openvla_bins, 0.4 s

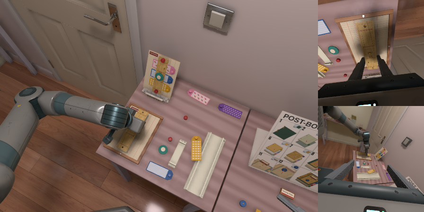R 246 273 556, -57 -48 67, 69 -72 7, 128. L -95 70 978, 15 14 98, -89 -41 20, 46. Base. Camera 1735, 0 -45 -89

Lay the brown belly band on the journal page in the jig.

128 128 128 128 128 128 255 129 128 129 128 128 128 82 128 128 128
